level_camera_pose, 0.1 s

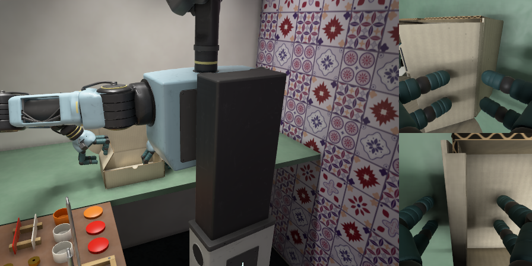R -170 591 1085, 0 100 0, -91 -1 -41, 78, tips 19 -47 131, 19 47 131, -19 47 131, -19 -47 131. L -368 511 996, 52 82 24, -74 57 -34, 32, tips 19 24 110, 19 -24 109, -19 -24 109, -19 25 109. Base. Camera 607, 1 37 93, 100 -1 0
R457648521500600500409499459078t500500500i500500500m500500500r500500500 L408628499552582524426557466032t500500500i500500500m500500500r500500500 B500500500

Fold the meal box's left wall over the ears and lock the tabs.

R458651521504600502409504459081i500504501m500500501 L404632498548585522423552464032t500499500i500500501m500499500r500499500
